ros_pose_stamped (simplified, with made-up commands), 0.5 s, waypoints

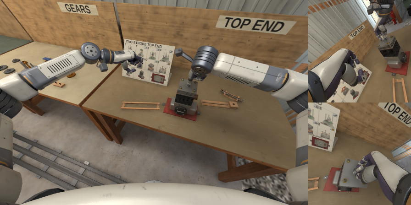R 589 -189 243, 10 15 -98, 81 -58 0, 6, tips 11 33 124, 19 62 125, 6 45 63, -10 43 56, -22 42 51. L 639 85 292, 22 -45 -87, -39 78 -50, 10, tips 18 -29 106, 18 -65 108, 6 -44 74, -10 -40 66, -21 -39 59. Base. Head 0 50. Camera 126 1 632, 64 0 -77, 0 -100 0
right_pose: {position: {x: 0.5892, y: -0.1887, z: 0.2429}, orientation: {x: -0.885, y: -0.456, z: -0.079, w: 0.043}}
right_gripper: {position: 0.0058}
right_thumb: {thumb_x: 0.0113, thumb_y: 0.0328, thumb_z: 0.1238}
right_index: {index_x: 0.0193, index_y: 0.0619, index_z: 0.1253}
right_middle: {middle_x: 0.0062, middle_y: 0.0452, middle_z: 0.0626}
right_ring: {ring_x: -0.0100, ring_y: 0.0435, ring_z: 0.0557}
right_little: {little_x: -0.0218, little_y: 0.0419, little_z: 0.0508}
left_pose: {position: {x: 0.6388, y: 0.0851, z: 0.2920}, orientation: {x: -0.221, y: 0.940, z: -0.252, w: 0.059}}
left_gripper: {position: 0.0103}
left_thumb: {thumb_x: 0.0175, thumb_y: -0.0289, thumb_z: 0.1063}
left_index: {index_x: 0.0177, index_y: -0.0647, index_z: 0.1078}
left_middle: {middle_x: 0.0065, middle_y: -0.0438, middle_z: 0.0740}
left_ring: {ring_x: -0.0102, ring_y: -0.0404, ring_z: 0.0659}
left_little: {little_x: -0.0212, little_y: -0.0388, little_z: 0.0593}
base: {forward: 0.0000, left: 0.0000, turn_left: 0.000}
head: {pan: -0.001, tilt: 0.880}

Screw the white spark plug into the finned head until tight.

right_pose: {position: {x: 0.5905, y: -0.1909, z: 0.2418}, orientation: {x: -0.922, y: -0.377, z: -0.080, w: 0.032}}
right_gripper: {position: 0.0046}
right_thumb: {thumb_x: 0.0107, thumb_y: 0.0318, thumb_z: 0.1236}
right_index: {index_x: 0.0194, index_y: 0.0632, index_z: 0.1253}
right_middle: {middle_x: 0.0062, middle_y: 0.0449, middle_z: 0.0627}
right_ring: {ring_x: -0.0103, ring_y: 0.0429, ring_z: 0.0560}
right_little: {little_x: -0.0213, little_y: 0.0418, little_z: 0.0511}
left_pose: {position: {x: 0.6390, y: 0.0843, z: 0.2921}, orientation: {x: -0.221, y: 0.940, z: -0.252, w: 0.059}}
left_gripper: {position: 0.0105}
left_thumb: {thumb_x: 0.0179, thumb_y: -0.0285, thumb_z: 0.1060}
left_middle: {middle_x: 0.0057, middle_y: -0.0438, middle_z: 0.0737}
left_ring: {ring_x: -0.0103, ring_y: -0.0404, ring_z: 0.0659}
left_little: {little_x: -0.0207, little_y: -0.0388, little_z: 0.0591}
head: {pan: -0.002, tilt: 0.879}
